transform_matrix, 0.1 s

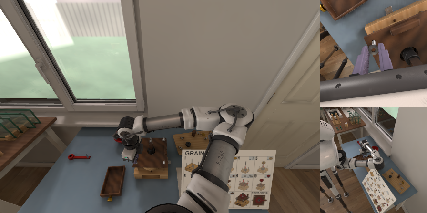R 518 190 183, 0 0 -100, 100 0 0, 20. Base. Camera 256 16 722, 79 15 -60, 18 -98 0
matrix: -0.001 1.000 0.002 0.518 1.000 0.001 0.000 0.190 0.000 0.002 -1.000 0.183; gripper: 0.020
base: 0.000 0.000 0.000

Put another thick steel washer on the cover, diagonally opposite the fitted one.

matrix: -0.001 1.000 0.002 0.518 1.000 0.001 0.000 0.189 0.000 0.002 -1.000 0.181; gripper: 0.000
